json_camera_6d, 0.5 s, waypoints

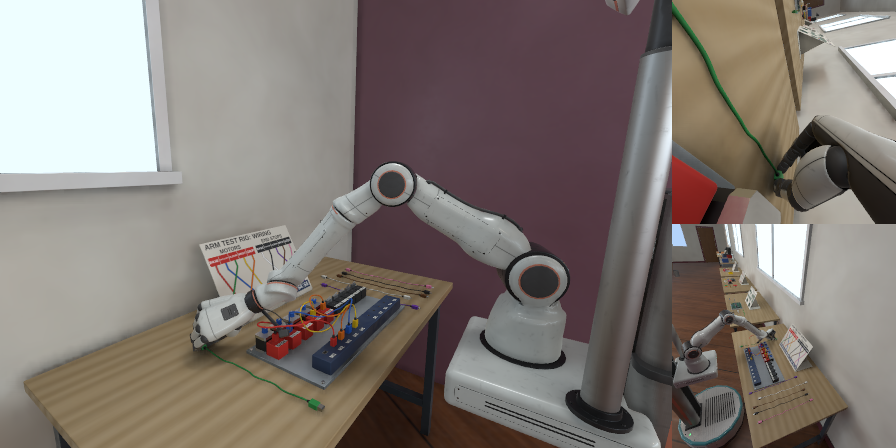R -378 346 911, -58 60 55, -67 2 -74, 0, tips 18 52 176, 22 82 178, 9 62 93, -14 58 82, -30 59 74. Base. Camera 533, 2 -98 -19
{"arm": {"position": [-0.378, 0.346, 0.911], "rotation": [0.457, 0.800, -0.390, -0.673, 0.025, -0.739], "gripper": 0.000, "thumb": [0.018, 0.052, 0.176], "index": [0.022, 0.082, 0.178], "middle": [0.009, 0.062, 0.093], "ring": [-0.014, 0.058, 0.082], "little": [-0.030, 0.059, 0.074]}, "base": [0.000, 0.000, 0.000]}

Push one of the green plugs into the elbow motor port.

{"arm": {"position": [-0.373, 0.221, 0.884], "rotation": [0.458, 0.799, -0.390, -0.674, 0.025, -0.738], "gripper": 0.001, "thumb": [0.022, 0.074, 0.168], "index": [0.026, 0.058, 0.169], "middle": [0.009, 0.064, 0.089], "ring": [-0.015, 0.060, 0.080], "little": [-0.030, 0.059, 0.073]}, "base": [0.000, 0.000, 0.000]}
